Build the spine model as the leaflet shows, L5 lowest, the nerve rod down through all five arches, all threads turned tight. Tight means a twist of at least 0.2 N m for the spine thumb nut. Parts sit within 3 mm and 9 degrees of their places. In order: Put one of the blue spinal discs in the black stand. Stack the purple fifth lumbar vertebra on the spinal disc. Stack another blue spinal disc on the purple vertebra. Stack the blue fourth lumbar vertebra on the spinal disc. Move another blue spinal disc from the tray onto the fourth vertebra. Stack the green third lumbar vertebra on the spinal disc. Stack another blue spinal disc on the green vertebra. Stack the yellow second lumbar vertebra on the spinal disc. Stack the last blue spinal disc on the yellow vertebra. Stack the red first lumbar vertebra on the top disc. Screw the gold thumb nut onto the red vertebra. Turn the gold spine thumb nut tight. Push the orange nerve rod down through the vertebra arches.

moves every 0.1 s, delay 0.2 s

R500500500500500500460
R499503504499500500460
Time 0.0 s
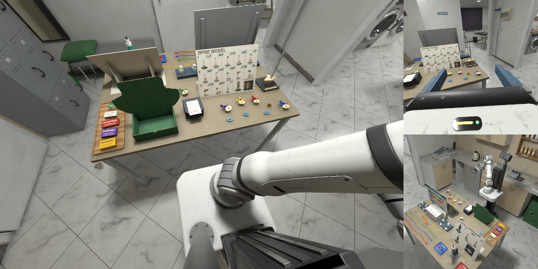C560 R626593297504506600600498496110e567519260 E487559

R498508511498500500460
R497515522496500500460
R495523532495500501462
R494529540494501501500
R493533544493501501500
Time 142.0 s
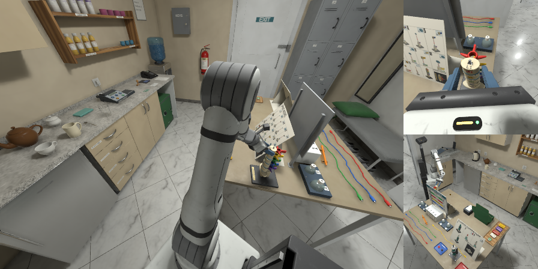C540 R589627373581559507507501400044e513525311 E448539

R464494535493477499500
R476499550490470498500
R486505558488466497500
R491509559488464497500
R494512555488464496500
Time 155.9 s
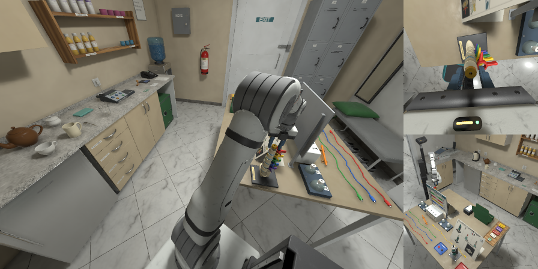C540 R593623372500600500599500485036e532530312 E448539

R500500500500440500500
R500500500499440500500
R500499500499439500500
R500500500500439500500
R500500500500439500500
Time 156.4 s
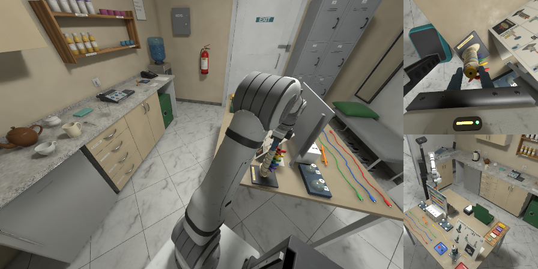C540 R593623372500600500570500572036e532530312 E448539

R500500500500439500500
R500500500499439500500
R500500500499440500500
R499500500500440500500
R499500500500439500500
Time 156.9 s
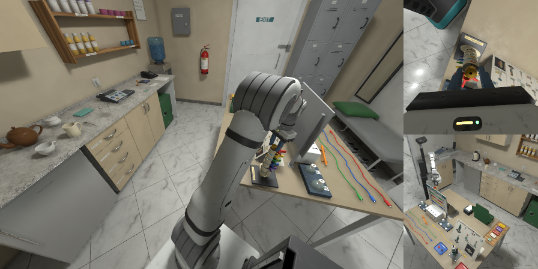C540 R594623372500600500461501592036e532530312 E448539

R500500500500439500500
R500499500500439500500
R500499500500439500500
R500500500499439499500
R500500500499440499500
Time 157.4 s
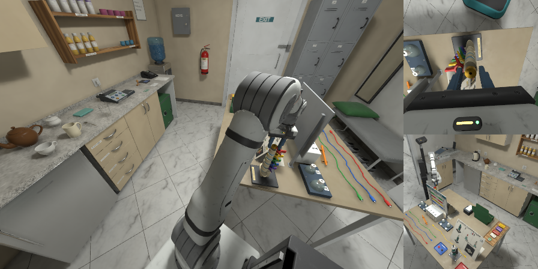C540 R593623372500600500401500511036e532530312 E448539

R500500500500440500500
R500500500500439500500
R500500500500439500500
R500500500499439500500
R500500500499440500500
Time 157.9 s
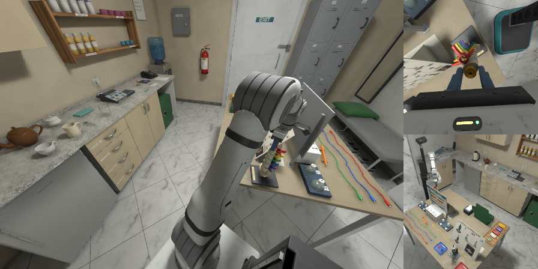C540 R593623372500600500441500419036e531530312 E448539

R500500500500443500500
R500500500500463500500
R500499500500484500464
hold
hold
